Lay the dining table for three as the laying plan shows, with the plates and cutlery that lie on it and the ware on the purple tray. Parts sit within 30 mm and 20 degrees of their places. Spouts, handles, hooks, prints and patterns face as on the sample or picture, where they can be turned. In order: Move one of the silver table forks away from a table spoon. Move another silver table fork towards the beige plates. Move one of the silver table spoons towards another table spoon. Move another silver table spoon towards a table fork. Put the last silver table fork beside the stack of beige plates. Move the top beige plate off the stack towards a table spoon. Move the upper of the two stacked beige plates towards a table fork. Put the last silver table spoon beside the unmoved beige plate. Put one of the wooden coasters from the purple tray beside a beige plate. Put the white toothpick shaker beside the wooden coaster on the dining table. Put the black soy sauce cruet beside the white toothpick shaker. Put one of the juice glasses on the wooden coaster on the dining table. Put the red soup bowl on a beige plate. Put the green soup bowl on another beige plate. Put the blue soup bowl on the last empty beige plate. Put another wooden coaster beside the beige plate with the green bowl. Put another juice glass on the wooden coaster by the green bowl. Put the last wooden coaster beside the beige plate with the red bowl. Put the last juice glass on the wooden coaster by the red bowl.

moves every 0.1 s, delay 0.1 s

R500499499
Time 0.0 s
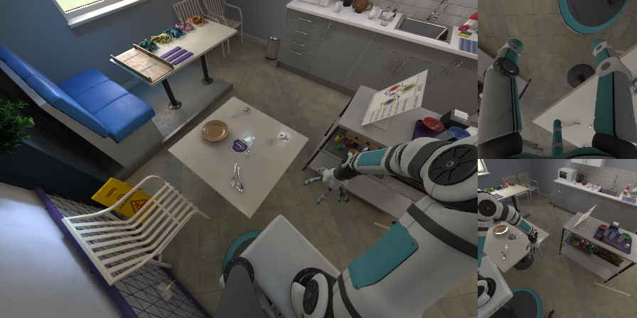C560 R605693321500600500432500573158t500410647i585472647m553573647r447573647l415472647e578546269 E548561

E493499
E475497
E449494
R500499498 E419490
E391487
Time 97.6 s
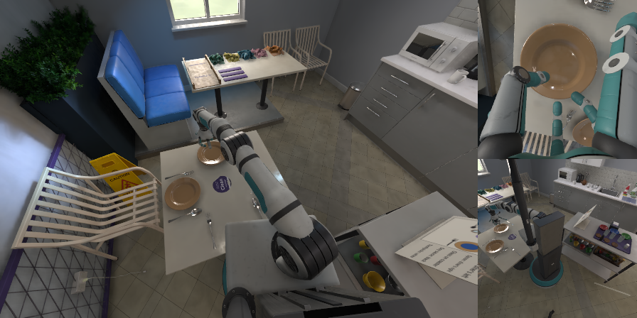C554 R448702431503600508466508406052t500466647i611464630m520528647r480527646l389464631e497610343 E495554

hold
R500503493
R496512484
R492520476499500500500
R490525471
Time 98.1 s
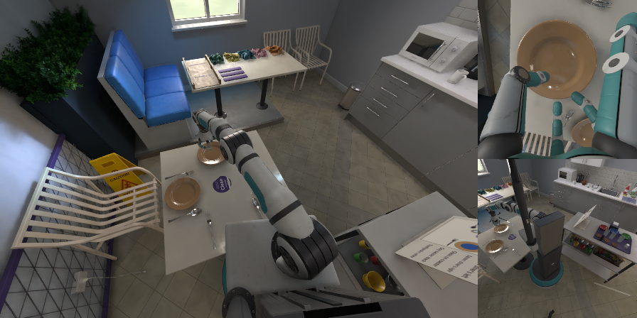C554 R447705428503600508466508406052t500466647i611464630m520528647r480527646l389464631e496607342 E495554

R489528468
R489528468500500501500
R492529473
R496531484
R499528493
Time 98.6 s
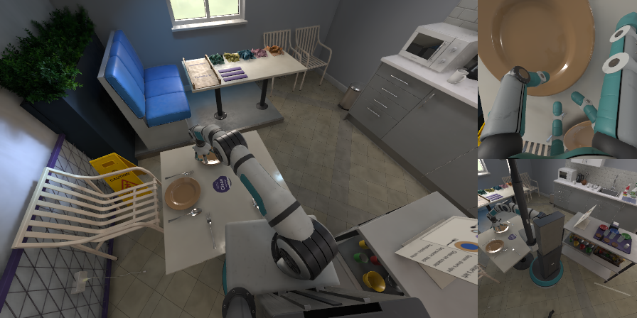C554 R441721413502600507466507406052t500466647i611464630m520528647r480527646l389464631e491604338 E495554

R501520498
R501511499
hold
hold
hold
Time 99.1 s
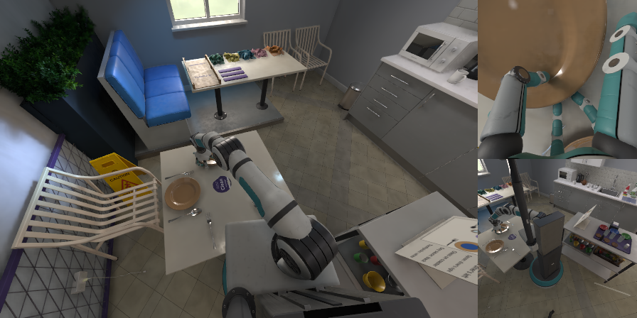C554 R440731411502600506466507406052t500466647i611464630m520528647r480527646l389464631e490612338 E495554

hold
Rt500504500i501500499m498497500r502497500l498499498
Rt500505500m497496500r503496500
Rt500505500m497496500
Rt500505500m497496500r503496500
Rt500505500m497496500r499500500
Rt500505500m497495500r499501500
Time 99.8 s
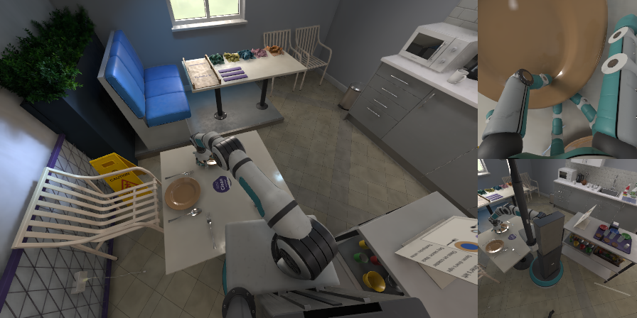C554 R440730411502600506466507406041t500472647i610464632m517523647r483524647l387463629e490612338 E495554

Rt500499500m496495500
Rt500506497m497495497r504494498l501500501
Rt500515492i499500501m492489493r509487494l503501503
Rt500524486i496501503m489484488r514482489l506502506
Ri494502505m489483489r512483490l508503507
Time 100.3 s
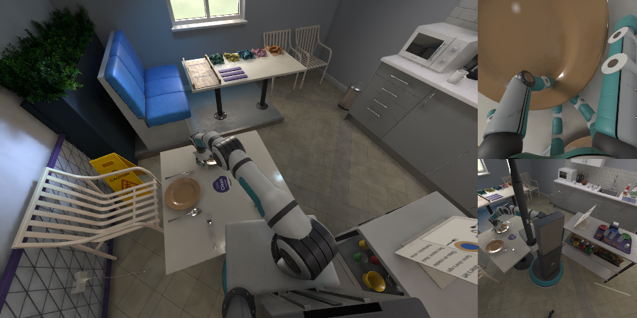C554 R440730411502600507466507406031t500478644i610464632m513520646r486521645l389464631e490612338 E495554

Rt500517491i494502505m492483490r509484491l507502506
Rt500515492i494502505m492484491r508485491l506502505
R502501499497500501500t500515491l505502504
R502500499t500516491i494502505
R502498498
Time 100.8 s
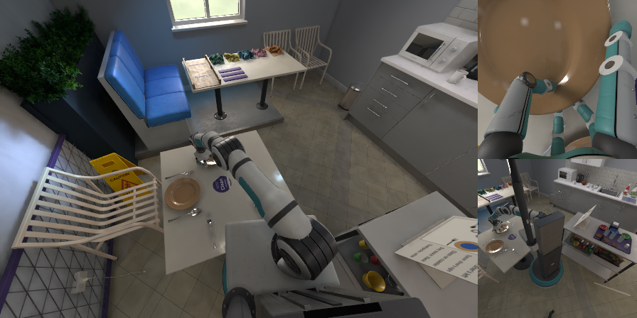C554 R440730412503600508466509406024t500483642i606466635m509518644r489519644l396466637e490611338 E495554

R502497497496500501500
R502497497
R502498498i494501505m494485492r506488494l504501503
R502497498497500502500
R501497497
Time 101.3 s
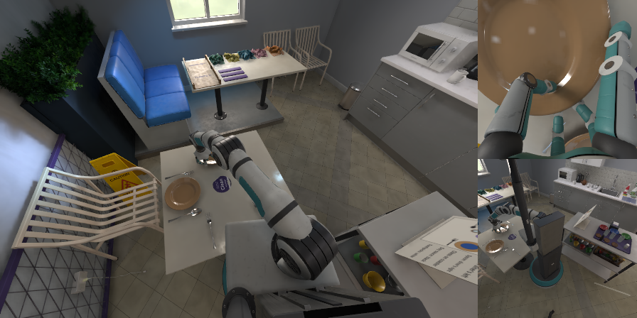C554 R440728412503600507466508406019t500484642i606467636m508516643r491516642l397467638e490610338 E495554

R501496498r506488493
R502496498t500515491m493485492r507487493
R502496498
R501495498498500501500t500513493m495488494r505490495
R501495498499500500500
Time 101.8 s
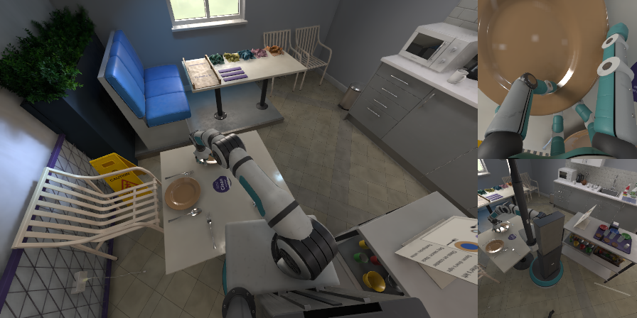C554 R440726411502600507467507406016t500485642i604467637m507515642r492514642l397467638e490608338 E495554

R501495499t500514492m494487493r506489494l503500502
R501495498500500501500t500515491i497500502m493487492r507489493
R501495498501500501500t500516490m493487492r507489493
R501495498501500500500
R501495498501500500500
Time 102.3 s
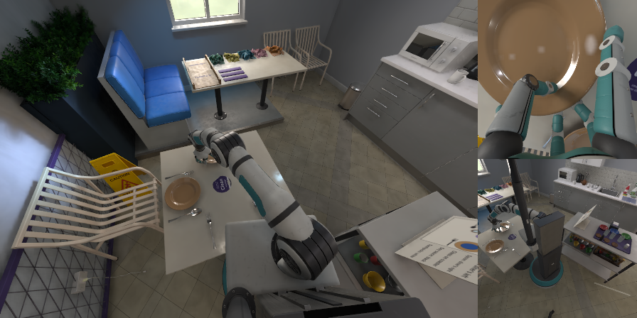C554 R440724411503600509467510406012t500487641i601467639m506513642r493512642l398467639e490605337 E495554

R501496498502500500500m493487492r507490493
R500495498502500499500
R500495498502500499500m493488493
R500495498503500499500
R501496499504500499500t500512492r507492494
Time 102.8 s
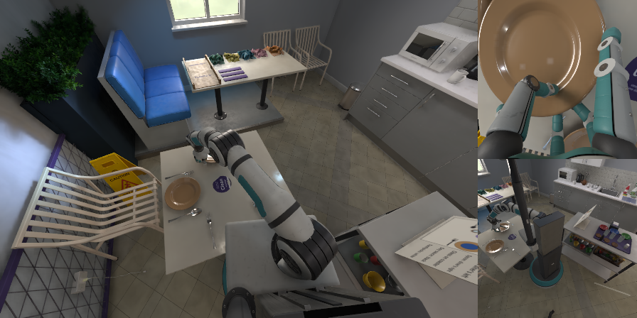C554 R440722410505599515467516407006t500490640i599468641m505510641r493510641l399468639e489601336 E495554

R502496499504500499500m493490493
R501495499504500499500t500511494r508492494
R501495499505500498500m492490493r506491494
R501495499506500498500m491490492r507490493
R501495499507500497500t500510494m491489491r508489492
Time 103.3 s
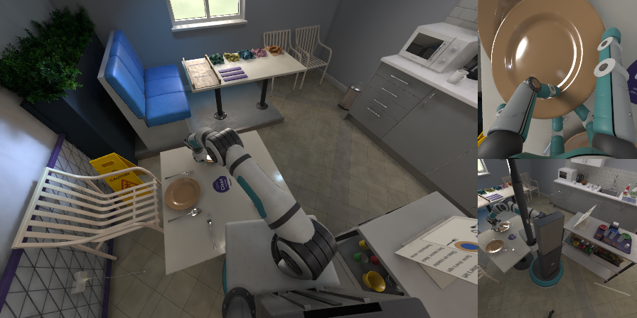C554 R440720410509597524468526409003t500493639i599468641m505509642r493509641l400467640e488598333 E495554

R501495500508500497500
R501495499509500497500m493488492r509489492
R501495497510500497500t500511493r510489491
R500495497511500496500
R500495498512500495500t500512492m492489491
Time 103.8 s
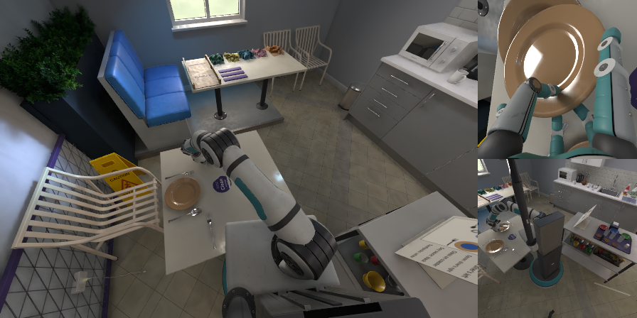C554 R441718411514591540470542415002t500493641i599468641m505508642r494508641l400467640e485594330 E495554

R500494498513500495500m491489491
R501493498514500495500
R501492498515500495500t500513491m492489491r508490492
R501491498516500494500m492489492
R500488499516500494500
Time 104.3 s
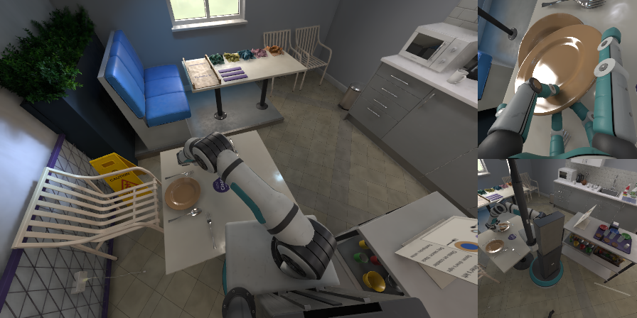C554 R441715411522576562475565429002t500492642i599468641m505507642r494507641l400467640e480594325 E495554

R500485499515500495500t500515489
R501480499513500496500m492488491
R501475499511500496500t500517488r509489492
R501469499508500497500t500518487
R501468499505500498500t500519486
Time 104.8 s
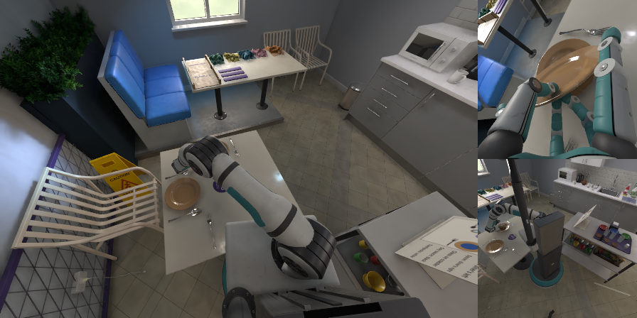C554 R441705411527557577481582446004t500489644i599468641m504508642r493507642l400467640e477593321 E495554

R501470499504500499500
R501477499
R501485499
R501492499
hold
